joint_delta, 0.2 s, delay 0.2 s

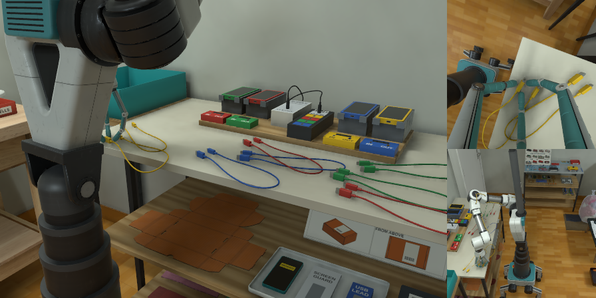R joints 120 -15 -111 115 102 -57 131, 316 235 16, 0 0 -100, 99 -16 0, 24, tips 0 -18 199, 16 9 199, -16 9 199. Torso joints 273. Base. Camera -412 -649 403, 78 51 -36, 55 -84 0

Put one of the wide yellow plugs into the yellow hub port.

R499500497502495504505495t500503500i497498500m503499500 B500500500
